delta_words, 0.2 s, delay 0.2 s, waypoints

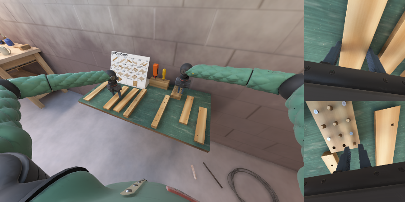R 243 566 656, 0 100 0, 92 0 -39, 19. L -315 625 671, 0 100 0, 92 0 -38, 57. Base. Head 11 45. Camera 647, 0 72 70, 100 0 0

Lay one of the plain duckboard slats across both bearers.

R near 1 tipaway 0 L right 30 up 40 near 10 ccw 11 close 10 B500500500 E500500
